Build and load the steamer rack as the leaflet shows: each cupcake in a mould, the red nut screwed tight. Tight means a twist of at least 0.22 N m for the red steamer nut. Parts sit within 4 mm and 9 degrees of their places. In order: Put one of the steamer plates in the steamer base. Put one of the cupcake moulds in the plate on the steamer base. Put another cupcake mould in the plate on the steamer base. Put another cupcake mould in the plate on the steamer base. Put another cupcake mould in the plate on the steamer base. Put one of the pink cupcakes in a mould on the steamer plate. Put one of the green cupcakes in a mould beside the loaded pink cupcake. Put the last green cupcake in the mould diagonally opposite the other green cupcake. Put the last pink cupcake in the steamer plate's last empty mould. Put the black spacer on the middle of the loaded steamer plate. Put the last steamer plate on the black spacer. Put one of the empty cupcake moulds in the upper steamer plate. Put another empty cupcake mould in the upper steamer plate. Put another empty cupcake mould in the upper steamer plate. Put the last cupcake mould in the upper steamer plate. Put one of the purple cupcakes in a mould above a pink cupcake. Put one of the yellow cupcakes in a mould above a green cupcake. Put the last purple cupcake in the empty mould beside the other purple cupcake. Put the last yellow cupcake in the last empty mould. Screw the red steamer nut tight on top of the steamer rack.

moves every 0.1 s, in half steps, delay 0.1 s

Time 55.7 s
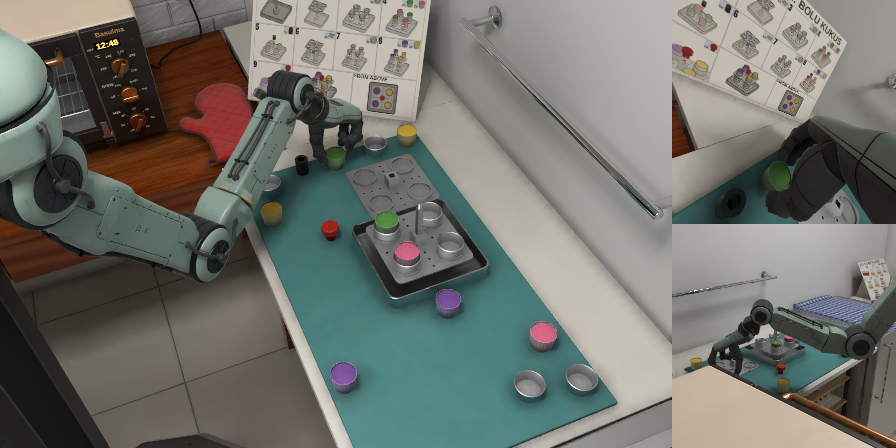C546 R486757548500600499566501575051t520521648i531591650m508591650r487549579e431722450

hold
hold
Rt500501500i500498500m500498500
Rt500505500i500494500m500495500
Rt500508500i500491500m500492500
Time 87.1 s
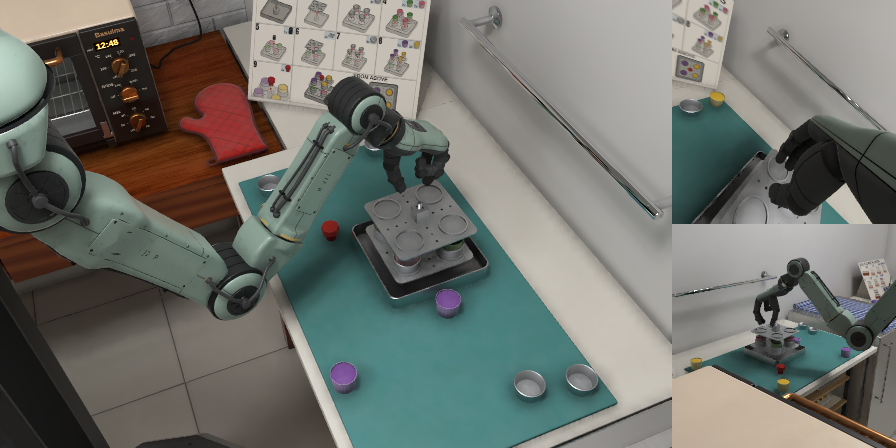C546 R522728497500600500582501557036t520529648i531584650m508584649r487549575e446723435

R475532598502474499500i500507500r500500503
R476532600502474499500i500502500m500504500r500500502
R475532598503474500500
R476532597503474500500
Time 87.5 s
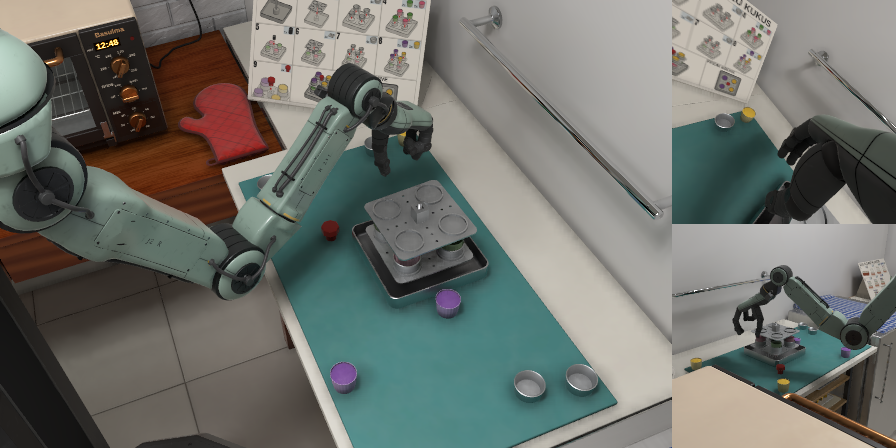C546 R517735519499600499569501572054t520520649i531593650m508593650r487548579e446719443

R478534596502474499500
R476532597502474499500
R476534597503476500500
R478534593504476499500
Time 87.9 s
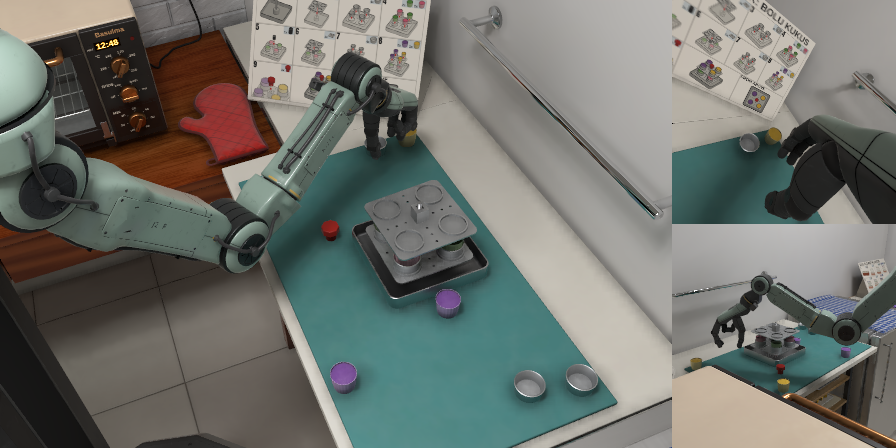C546 R513742538499600498555502583054t520519649i531592650m508593650r487548580e447714451

R480534579504480499500
R484532561503484500500
R489528539502490499500
R496522521503494498500
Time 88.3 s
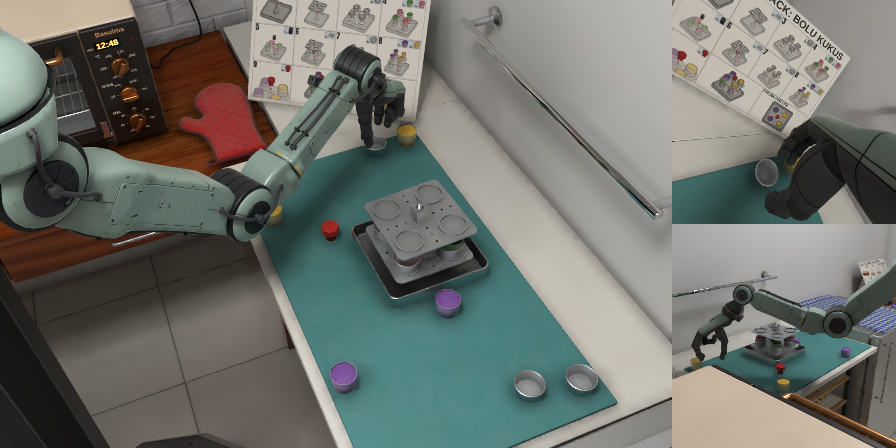C546 R508749556499600499542502591054t520519649i531592650m508593650r487548580e449707460

R499512508
hold
hold
R502516499
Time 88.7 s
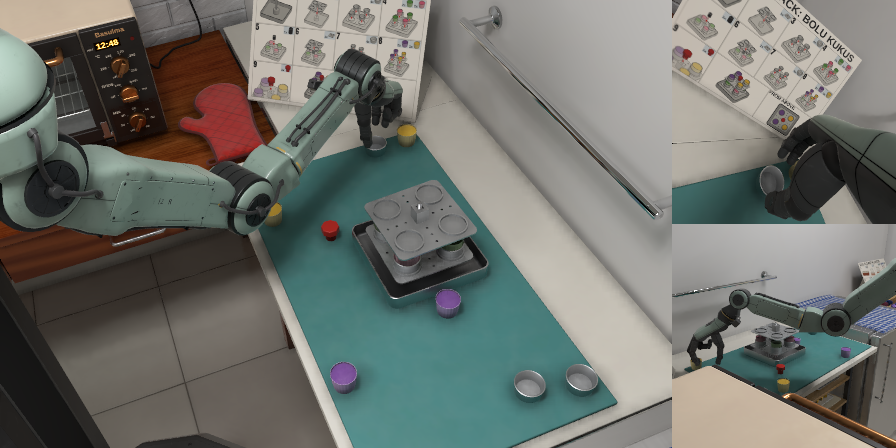C546 R508752559500600500539500592054t520519649i531592650m508593650r487548580e449706461

R503530500
R500538500
R500538500
R500528500
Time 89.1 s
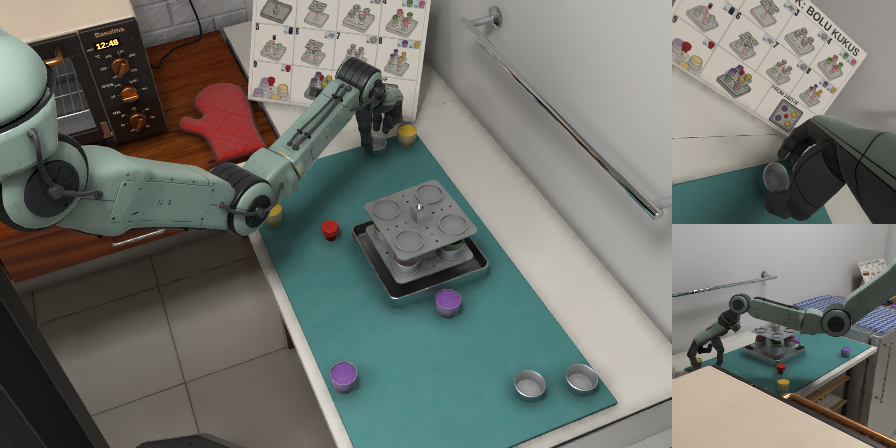C546 R508759559500600500539500592054t520519649i531592650m508593650r487548580e449706461

R500514500t500504499i500499500m500498500
R499506498t500507499i500495500m500495500
R499504498
Rt500504500i500495500m500495500
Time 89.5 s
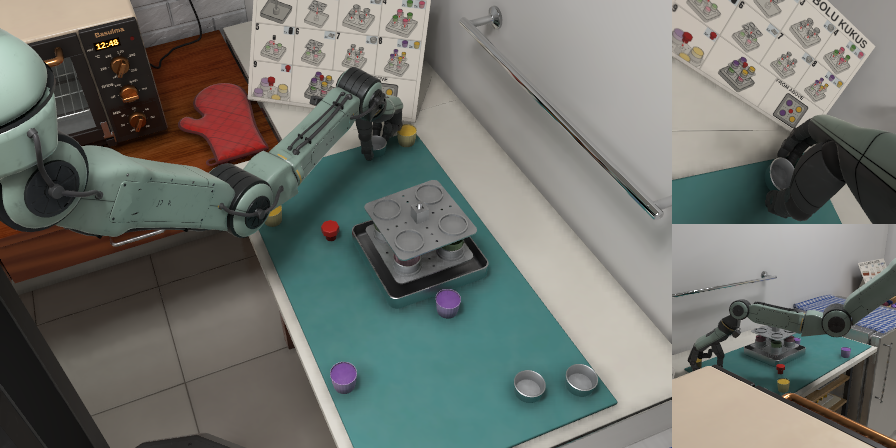C546 R508762559500600500539500592049t520522648i531591650m508591650r487548580e449707460

Rt500503500i500496500m500495500
Rt500498500i500496500m499500500
R500498500i500495500m500501500
R502488499t500506499i500498500m500497499r500500499
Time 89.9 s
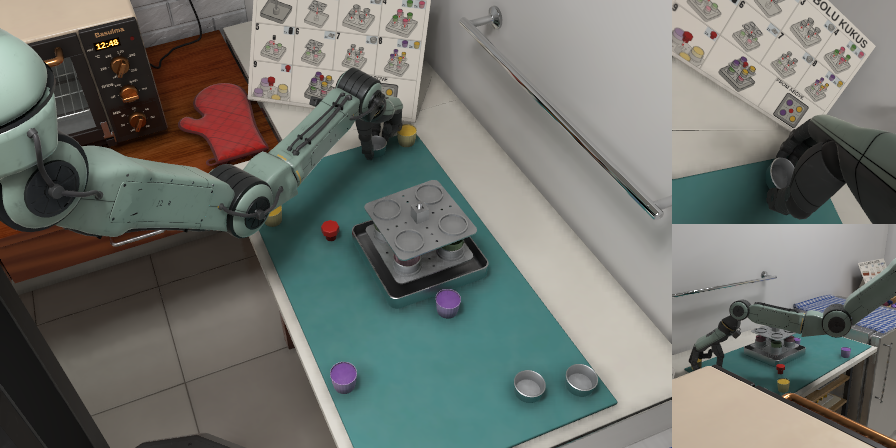C546 R508762559500600500539500592044t520523648i531585650m508587650r487548580e449707460

R502474496t501516498i499496499m500493498r500500497
R505460484500504500500t502522496i499494498m500490497r500500496
R513448467500508500500t501519496i499492498
R521442443500510500500t501518496i499490498m500489497r500500496
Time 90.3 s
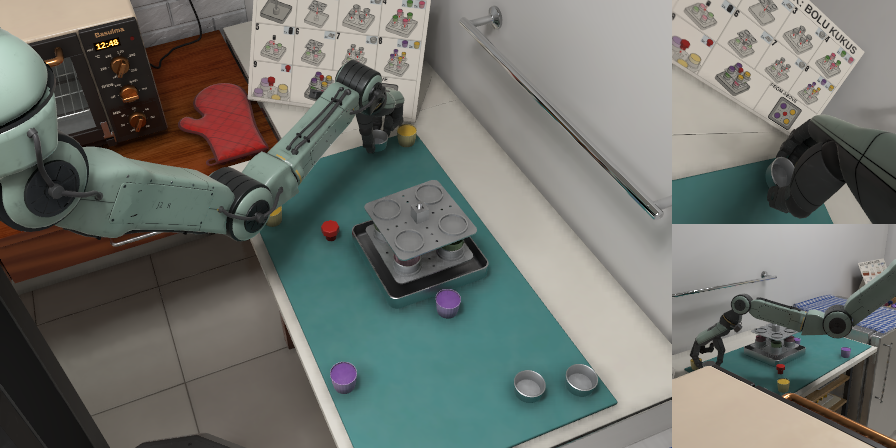C546 R509755556500600500541500591040t520527648i531585650m508586650r487548576e449708459

R530444424498514501500
R533452411498518501500r500500497
R534456407498518501500i499491498r500501497
R536458406498518501500
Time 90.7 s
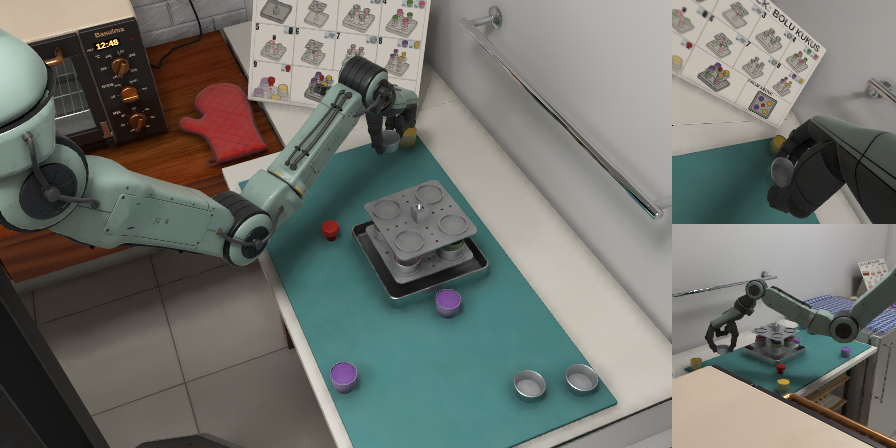C546 R516742537500600501553499585039t520527648i531584650m508586650r487549572e449715449

R537458408498518501500t501519496r500501497
R536460406498520501500
R536460406498520501500r500501498
R536462406497518502500
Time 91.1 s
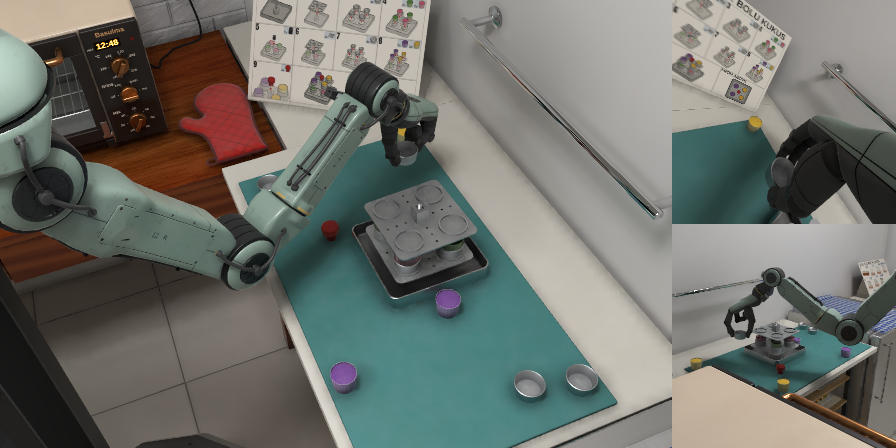C546 R523734519500600501563499577039t520527648i531584650m508586650r487550569e450718442

R534462407497518502500r500501498
R532470417497516500500
R526482432497514500500
R517496454498510501500
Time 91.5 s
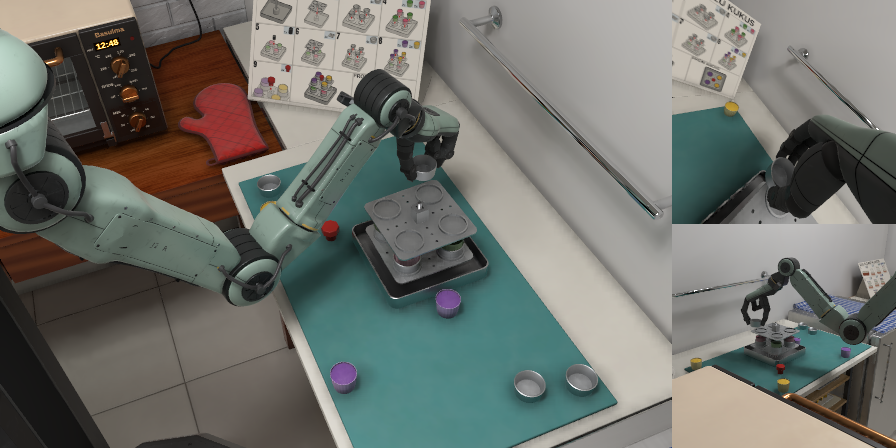C546 R529727500500600501573499569039t520527649i531584650m508586650r487551567e453719436

R512504473
R506504488497502500500
hold
hold
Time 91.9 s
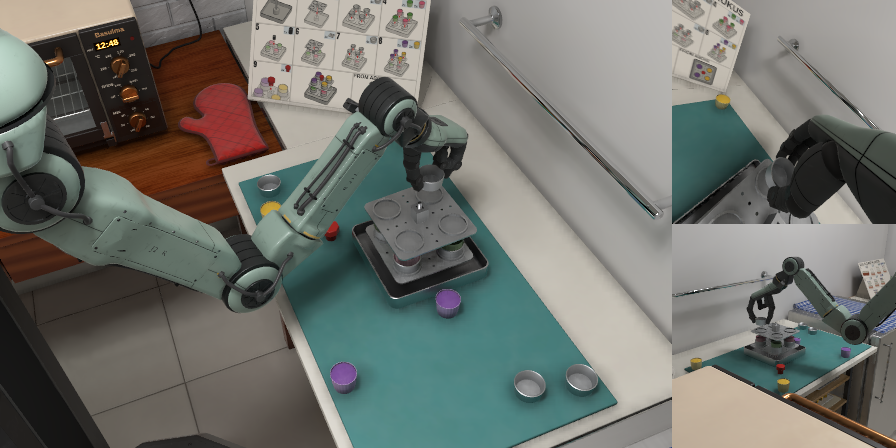C546 R531727494500600500575500566039t520527649i531584650m508586650r487551567e453720433

R500512500
R500522500
R500528500
R498526501
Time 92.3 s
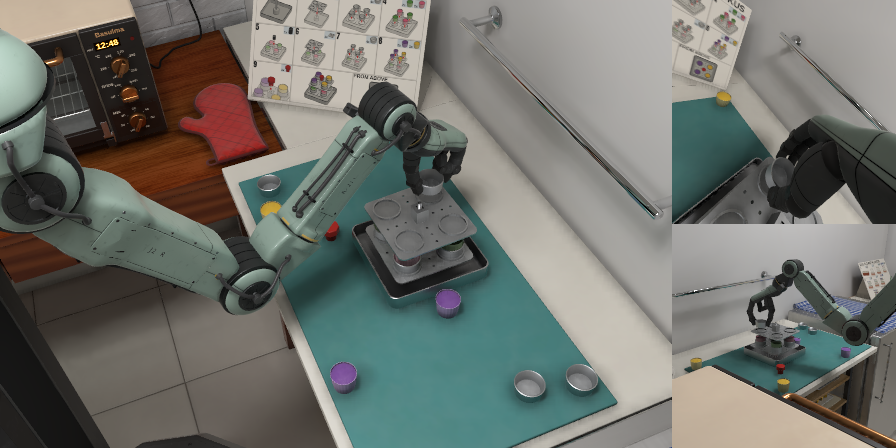C546 R531731494500600500575500566039t520527649i531584650m508586650r487551567e452721432

R498520501
R499512498t501514497i499493499m500492498r500501500
R502506499t500505499i500498499m500497499
R500504500t500499500i500501500m500501500r500499500
